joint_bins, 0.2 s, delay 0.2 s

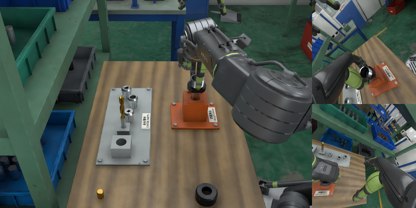R joints 120 10 -74 93 -97 105 -99, 425 39 305, 0 0 -100, 100 0 0, 96, tips 15 -12 123, 23 106 124, 6 106 125, -10 40 66, -21 39 60. L joints -49 123 58 121 119 -45 -14, 396 136 136, 1 -2 -100, -40 92 -3, 31, tips 18 -24 124, 25 -70 125, 7 -70 125, -10 -43 56, -22 -42 51. Torso joints 305. Base. Camera 191 888 655, 32 -72 -62, -92 -40 0

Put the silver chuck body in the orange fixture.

128 128 128 128 128 128 128 255 128 128 128 128 128 128 128 128 128 128 128 128 128 128 128 126 128 126 129 126 130 128 43 128 128 128 128 128 128 128 128 128 128 128 128 128 128 128 128 128 128 128
